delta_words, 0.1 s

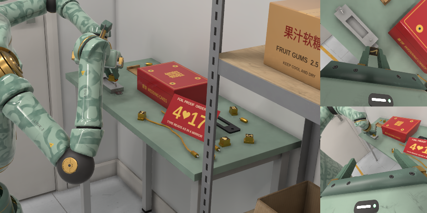R -165 511 1468, -1 45 89, 99 10 -4, 110. L -163 696 1860, 21 85 49, 91 1 -41, 23. Base. Camera 1581, 1 40 91, 100 -2 0

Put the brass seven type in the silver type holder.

R right 0 L left 10 up 1 away 25 ccw 10 close 23
